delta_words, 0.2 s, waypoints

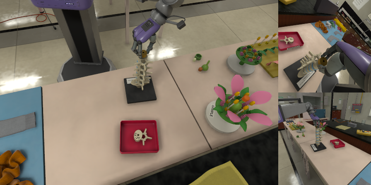R 45 484 487, 0 100 -1, -86 -1 -51, 25, tips 16 26 122, 24 66 123, 6 67 123, -8 29 65, -17 31 57. Base. Camera 1551, 5 86 51, 100 -6 0

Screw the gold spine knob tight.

R away 1 ccw 6 open 1t500499500i500501500m500501500r500500501l500499501 B501500500
